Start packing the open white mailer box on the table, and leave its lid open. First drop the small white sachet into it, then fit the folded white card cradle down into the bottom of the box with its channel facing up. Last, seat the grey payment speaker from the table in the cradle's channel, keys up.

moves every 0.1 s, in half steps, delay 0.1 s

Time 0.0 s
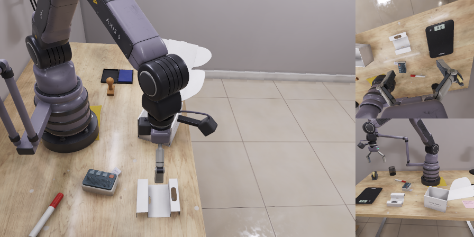C543 R500608336500600500508500400092

hold
R496508508500498500500
R489522523500494500500
R480542539500488500500
R473560552500482500500
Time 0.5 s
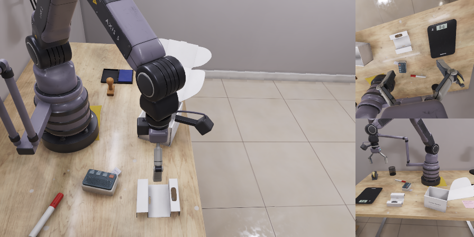C543 R497613340500600500513500401092

R469570560500476500500
R468574564500472500485
R465578562500468500500
R463578560500466500471
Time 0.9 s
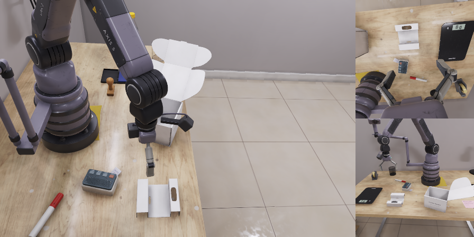C543 R490629353500600499533499406088

R463578560500466500500
R463576558502466500468
R461578556502466500500
R459578554500466500480
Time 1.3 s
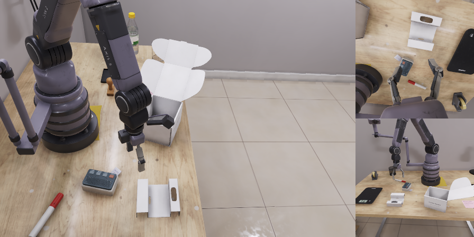C543 R482646366500600500556500417054

R457578553500468500500
R455580549500470500500
R452580545500474500500
R452576539500478500500
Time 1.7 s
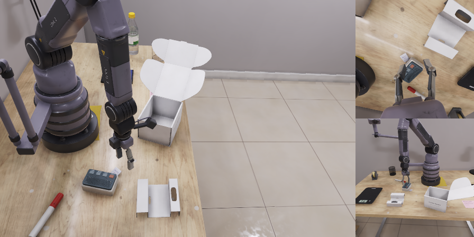C543 R472663377500600500573500432044

R460562528500486500500
R469544516500494500500
R480526505500498500500
hold
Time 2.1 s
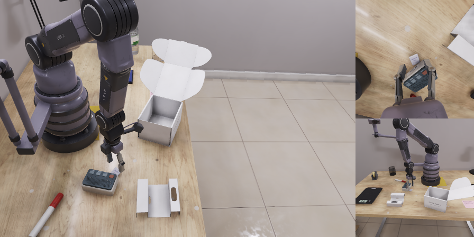C543 R465673381500600500578500437044

R498502500
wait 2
R502502500
R506512502500498500500
R508522504
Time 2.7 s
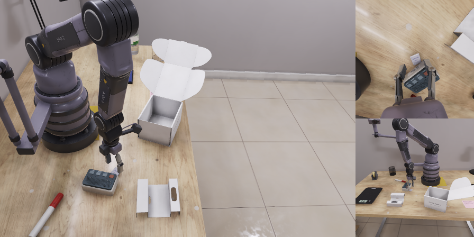C543 R465674381500600500578500437044

R506528502
R502530500
R500526500
R500520500
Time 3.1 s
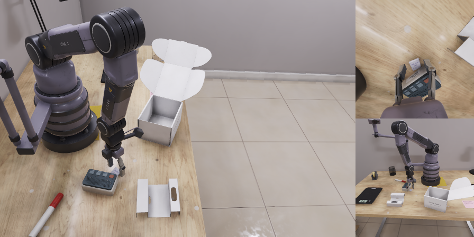C543 R466680382500600500579500438044

R500512500
hold
hold
hold
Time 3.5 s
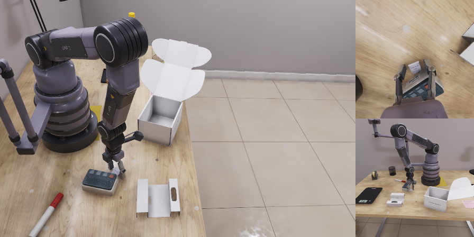C543 R466682382500600500579500438044

R500500500500500500481
hold
hold
hold
hold
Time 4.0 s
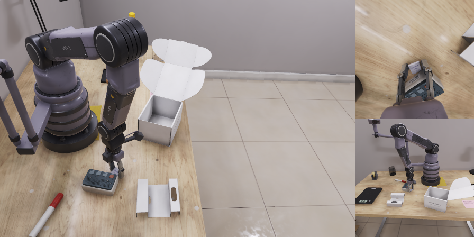C543 R466682382500600500579500438025

hold
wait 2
R504498508
R507494516
R509488518
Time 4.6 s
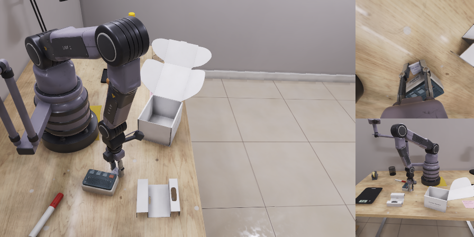C543 R467682383500600500579500438025

R509482516
R509478514
R505478512
R502484508
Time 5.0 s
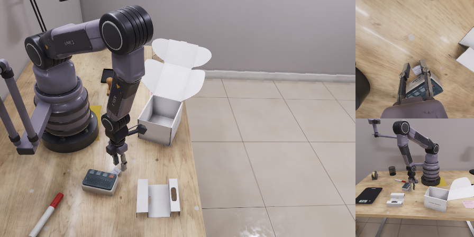C543 R468677386500600500578500438025

hold
hold
hold
R498492494500506500500
R493482490500514500500
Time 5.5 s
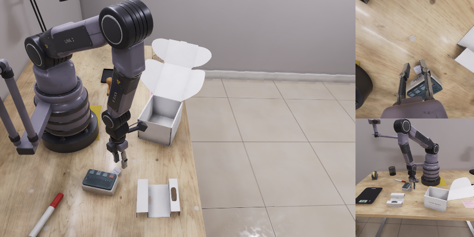C543 R468676386500600500578500437025

R489476489500524500500
R487474489500532500505
R487476487500536500500
R487478487500536500514
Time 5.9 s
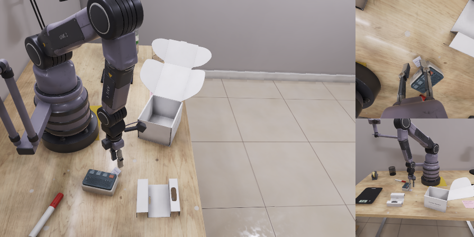C543 R466671384500600500562500421030

R487482487500536500500
R487486485500536500516
R487488483500536502500
R487490483500536500515
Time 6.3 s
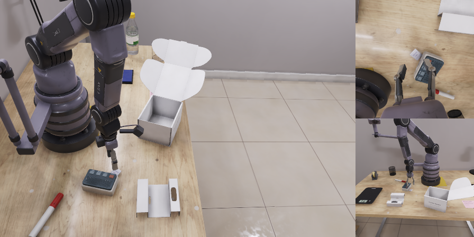C543 R463667380500600500538500408049

R487494481500538500500
R485496481500538500516
R487498479500536500500
R485502479500536500513
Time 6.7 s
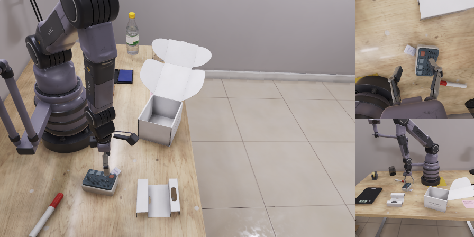C543 R460666376500600500511500401068

R485504475500536500500
R485506475500532500500
R487506479500526500500
R489504485500518500500
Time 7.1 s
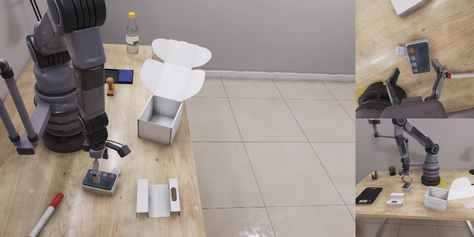C543 R457667371500600500487500401075

R494502492
hold
R500500498
hold
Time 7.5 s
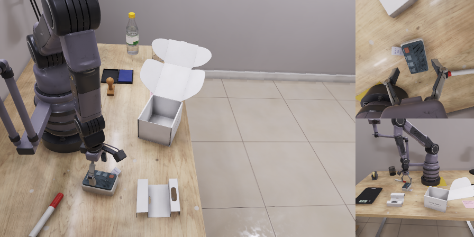C543 R456668370500600500484500401075

hold
hold
R500518498
R500536494
R500538494
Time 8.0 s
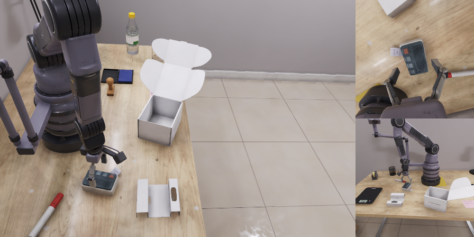C543 R456671369500600500484500401075

R502530496
R500516500
R500506500
hold
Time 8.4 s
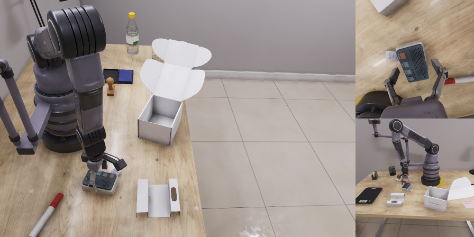C543 R456675369500600500484500401075

R500500500
R500500502500502502468
hold
R500500500500500500500
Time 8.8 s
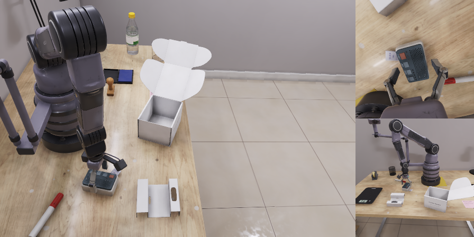C543 R456676369500600500483500401072

hold
hold
hold
hold
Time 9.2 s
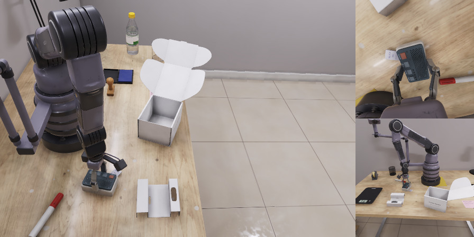C543 R456676369500600500483500401055

hold
hold
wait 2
R504490492
R505484484
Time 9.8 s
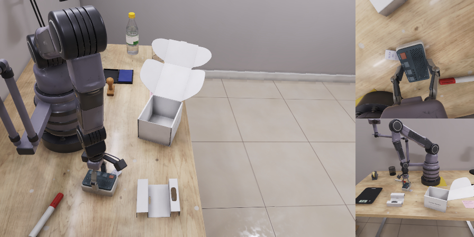C543 R456675368500600500483500401055

R509488473
R512498469
R509506477
R503512490
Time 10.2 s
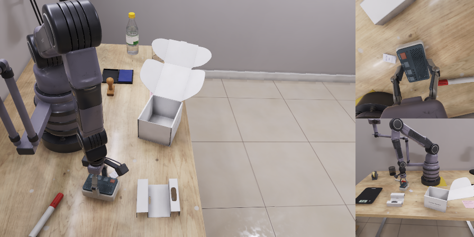C543 R458674363500600500483500401055

R502510496
hold
hold
R500500500500500500514
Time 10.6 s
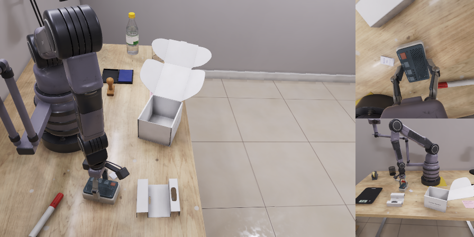C543 R458676362500600500483500401055

hold
hold
hold
hold
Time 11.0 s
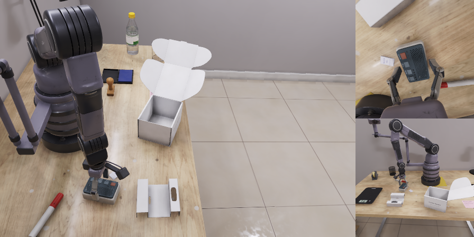C543 R458676362500600500483500401069

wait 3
R500484500500496500500
R500468504500490500500
R505464510500480500500
R507470518500470500500
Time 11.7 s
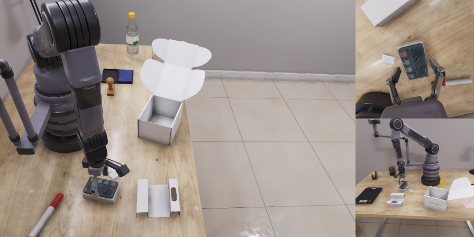C543 R458671363500600500488500401069

R507476522500466500500
R507482524500464500494
R509490524500462500500
R509496524500462500489
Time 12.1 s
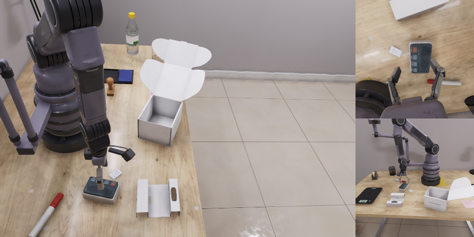C543 R460666367500600500514500401068

R509500524500462500500
R509502524500462500494
R507508524500464500500
R507512522500464500492
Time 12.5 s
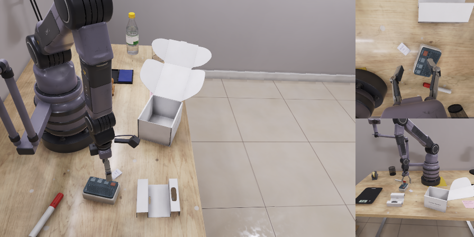C543 R462667373500600500542500409053

R507514522500462500500
R509518522500462500494
R509522522502464500500
R507524520502466500500
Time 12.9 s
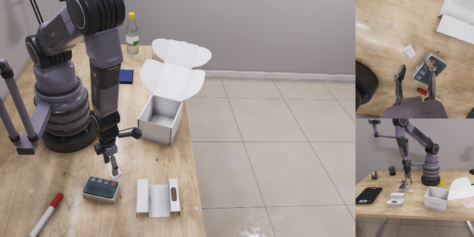C543 R464670377500600500566500424044

R507520516500474500500
R505516512500482500500
R502510506
hold
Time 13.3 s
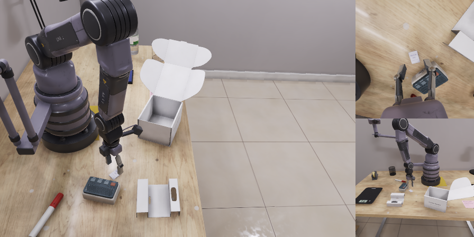C543 R465674381500600500578501437044

hold
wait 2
R500512500
R500524500
R500528500500502500500
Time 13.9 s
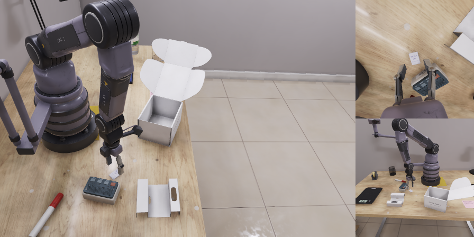C543 R465676381500600500578500437044

R500528500
R500524500
R500518500
R500510500
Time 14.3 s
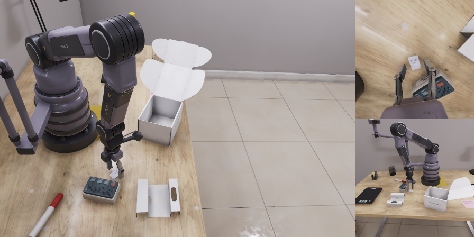C543 R465682381500600500577501436044

R500504500
hold
hold
R500500500500500500481
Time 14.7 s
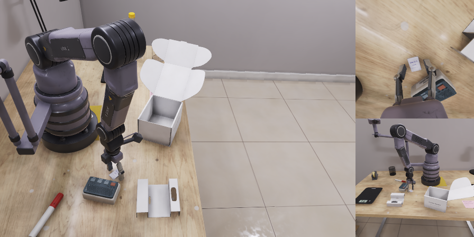C543 R465683381500600500577500436044

hold
hold
hold
hold
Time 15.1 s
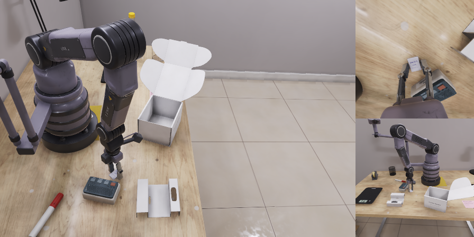C543 R465683381500600500577500436025

hold
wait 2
R504482506500504500500
R509460516500510500500
R518446531500520500500
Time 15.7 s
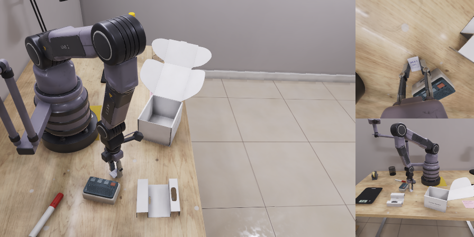C543 R466678382500600500575500434025

R526440543500530500500
R531442546500534500500
R529450544500536500500
R526456543500536500500
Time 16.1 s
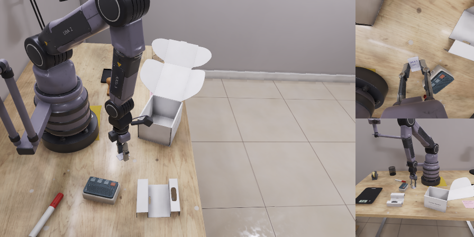C543 R472666392500600500557500418025

R526460541500536500500
R526462541500536500500
R528466540500536500500
R530470542500536500500
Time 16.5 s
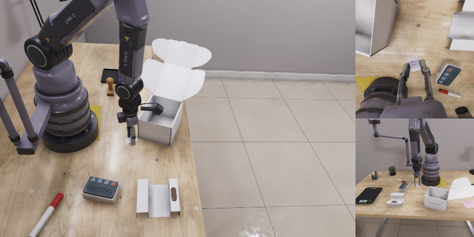C543 R478658401500600500533500405025

R531472544500536500500
R531474546500536500500
R533478548500536500500
R537484552500536500500
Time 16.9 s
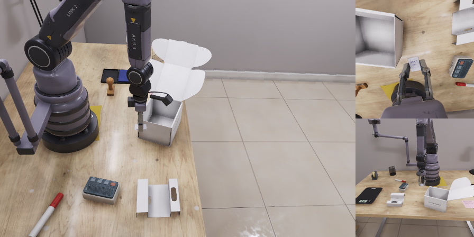C543 R484653411500600500507500400025

R539488556500538500500
R542494562500536500500
R542498566500534500500
R533502554500526500500
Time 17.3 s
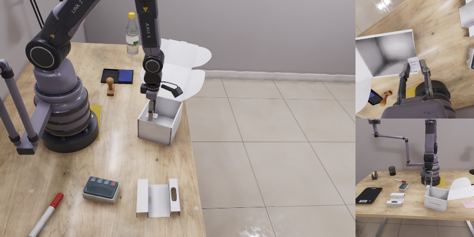C543 R493651424500600500480500402025

R522502539500516500500
R513502521
hold
hold
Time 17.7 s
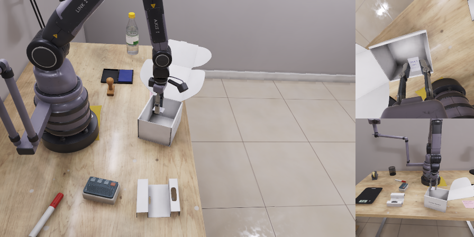C543 R497651430500600500473500404025

hold
R500500500
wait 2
R500518498
R500538496
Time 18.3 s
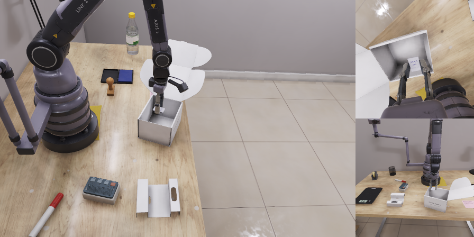C543 R497652429500600500473500404025

R500560496
R500574496
R500580494
R500578494
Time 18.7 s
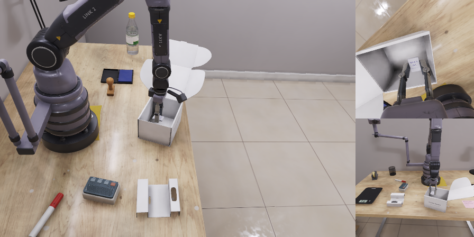C543 R497666429500600500473500404025

R500564494500498500500
R500548496
R500536498
R498528498
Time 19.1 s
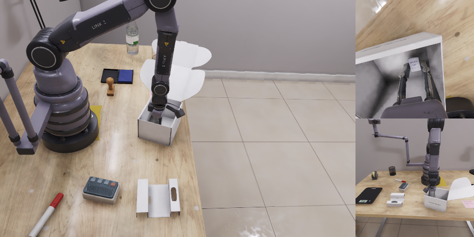C543 R496679427500600500474500403025

R498516498
hold
hold
hold
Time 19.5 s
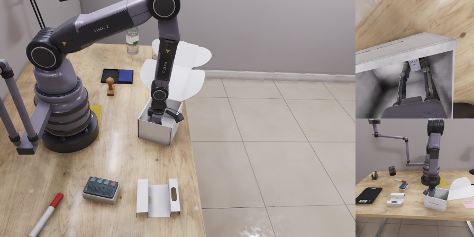C543 R496681427500600500474500403025

R500500500500500500507
hold
hold
hold
hold
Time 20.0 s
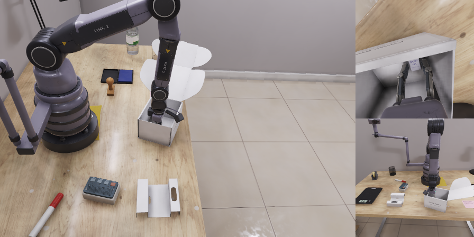C543 R496682427500600500474500403032

hold
R500480500
R500458500
R500434500
R504418502500502500500
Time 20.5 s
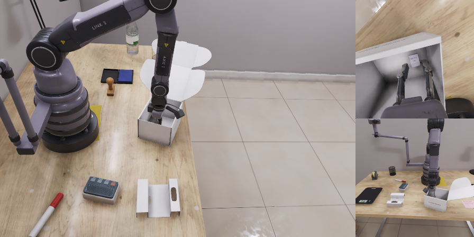C543 R496673427500600500474500403032

R525414517500512500500
R543418524500522500500
R548422495500530500500
R540430458500534500497
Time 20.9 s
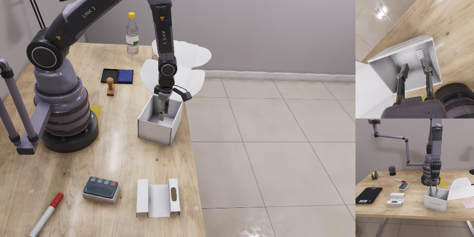C543 R504655429500600500461500408032

R526450430500536500500
R513468419500538500494
R507482417500538500500
R505492418500536500495
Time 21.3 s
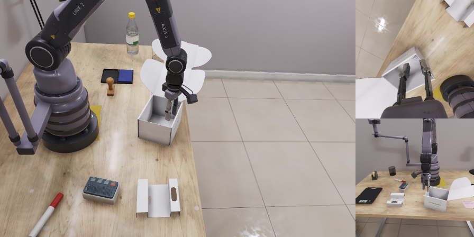C543 R508647413500600500436500423025

R503502418500536500500
R501508420500536500495
R500514422498536500500
R500518422498538500495
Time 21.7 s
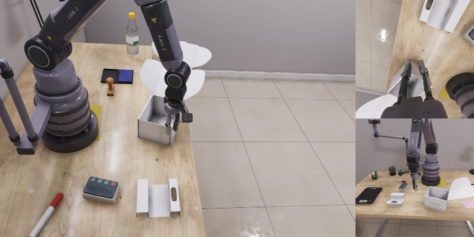C543 R508648395500600500418500443017

R501526420500538500500
R501532420500536500497
R501540418500536500500
R503548418500536500500
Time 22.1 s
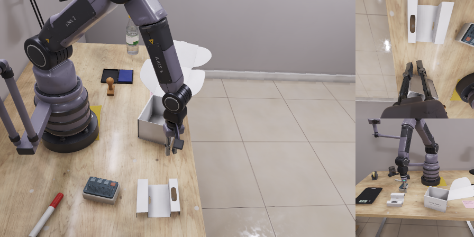C543 R509655377500600501405500468011

R505558420498534500500
R506562426498530500500
R505552444500520500500
R504536464500512500500
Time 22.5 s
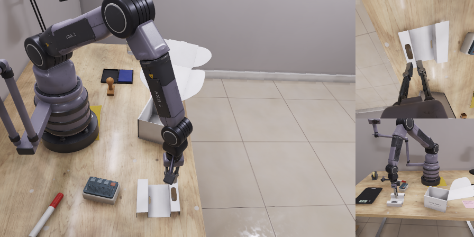C543 R510667362500600500401500489010

R503520484
hold
R500500500
hold
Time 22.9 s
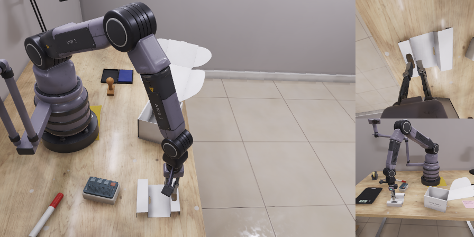C543 R510670360500600500400500491010

R500500500
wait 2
R500512500
R500524500
R500528500
R500526500
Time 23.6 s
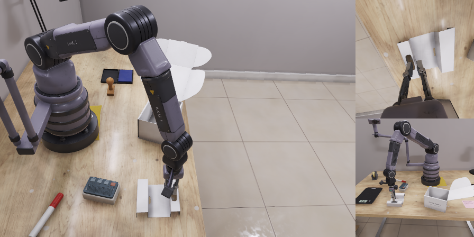C543 R510673360500600500400500491010

R500524500
R500520500
R500512500
hold
